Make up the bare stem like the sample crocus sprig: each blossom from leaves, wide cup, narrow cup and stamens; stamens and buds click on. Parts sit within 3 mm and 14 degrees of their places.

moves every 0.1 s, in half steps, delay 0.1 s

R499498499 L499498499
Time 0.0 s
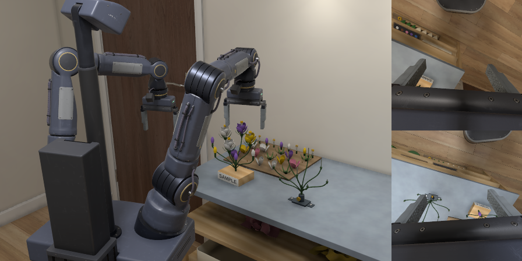C521 R539652651500600500406500534110e506592580 L465665683500600500406500534110e394591653

R499492499 L499492499
R497478497e500482500 L497480497e500482500
R496464499e500464500 L497464497e500464500
R496456499e500456500 L497458497e500456500
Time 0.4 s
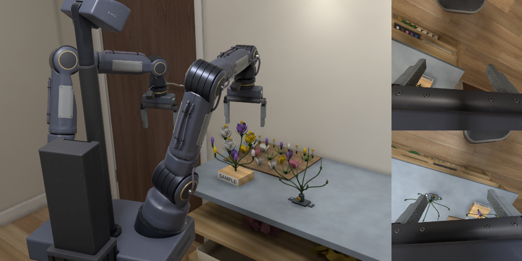C521 R539649651500600500406500534110e506590580 L465662683500600500406500533110e394590653

R499462499e501458501 L497462500e501460501
R499474499e500470500 L497474500e501470501
hold
hold
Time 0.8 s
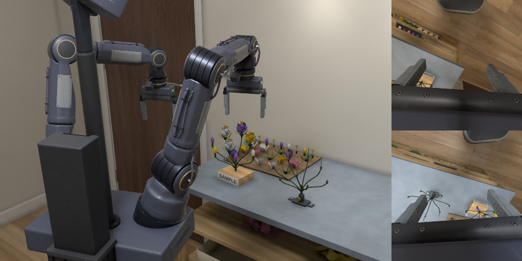C521 R539642651500600500406500534110e506582580 L465655683500600500406500534110e394581653

hold
hold
hold
B500500499
B501501496
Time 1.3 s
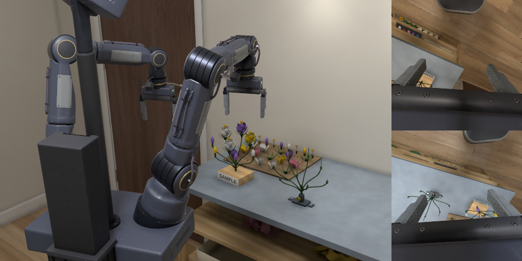C521 R539642651500600500406500534110e506582580 L465656683500600500406500534110e394581653

B502502491
B502504485
B503505479
B504506473
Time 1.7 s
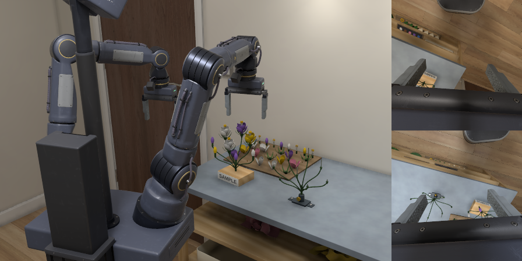C521 R540642648500600500407500537110e505582579 L467656683500600500407500537110e395581654

B505507468
R499498499 L499498499 B506508463
B507509458
B508510453
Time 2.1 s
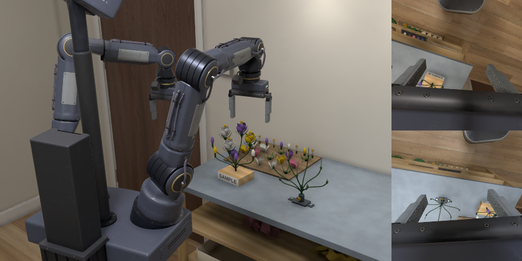C521 R543642640500600500412500547110e501582575 L474655682500600500411500546110e399581660

B508511449
B509513443
B510513440
B511514437
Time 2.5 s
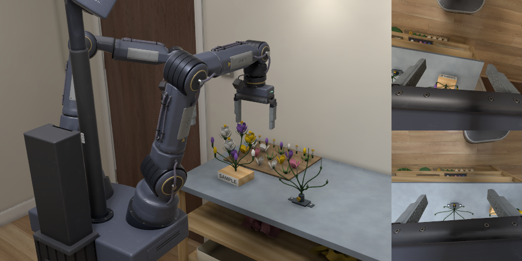C521 R545642626500600500420500561110e494582569 L484655679500600500420500560110e406581669

B511515433
B512516428
B512515426
B513516422
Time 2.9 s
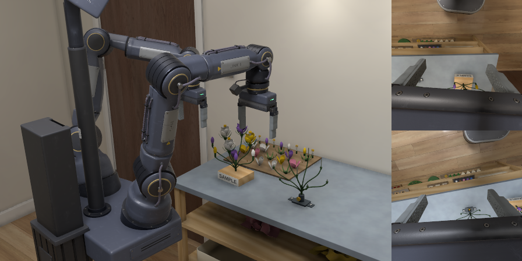C521 R544642609500600500435500576110e483582563 L496655673500600500434500575110e418581679

B513517422
B514518419
B514518417
B515518416
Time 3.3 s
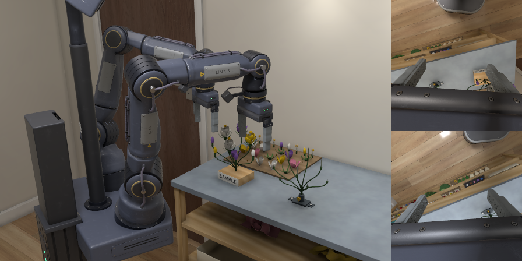C521 R540642588500600500455500589110e469582559 L508655662500600500454500589110e433581688

B515518415
B515518414
B514518415
B514518416
